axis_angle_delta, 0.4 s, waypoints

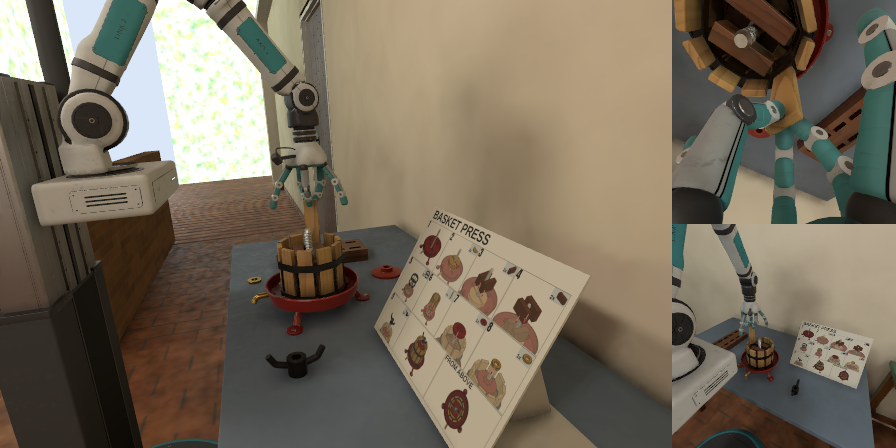R 496 92 262, 0 -1 -100, 30 95 -1, 9, tips 0 -12 146, 89 -29 145, 7 11 146, -7 10 146, -89 -29 145. Base. Camera 355 -943 470, 19 95 -26, 97 -21 -7

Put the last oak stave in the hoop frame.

position: 0.0 0.0 -4.8; rotation: 0.28 -0.95 -0.12 0.1; gripper: 0.0; thumb: 0.0 1.3 -0.8; index: 0.0 0.0 0.0; middle: -0.3 -1.1 -0.6; ring: 0.3 -1.1 -0.6; little: 0.0 0.0 0.0
base: 0.0 0.0 0.0
